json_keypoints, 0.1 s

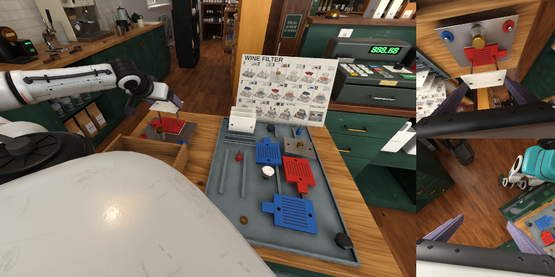R 360 -421 419, 0 0 -100, 0 100 0, 128. L 344 665 153, 53 46 -72, -65 76 1, 109. Base. Head 54 41. Camera 119 68 505, 44 61 -66, 81 -59 0
{"right": {"points": [359.8, -420.9, 539.2, 359.7, -494.8, 419.1, 360.0, -346.8, 419.3]}, "left": {"points": [280.6, 610.6, 238.7, 302.3, 714.5, 153.4, 385.8, 616.3, 152.3]}, "base": [0.0, 0.0, 0.000], "head": [0.943, 0.721]}

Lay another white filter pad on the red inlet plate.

{"left": {"points": [280.0, 611.1, 235.5, 305.5, 710.8, 149.8, 382.5, 620.1, 149.9]}}
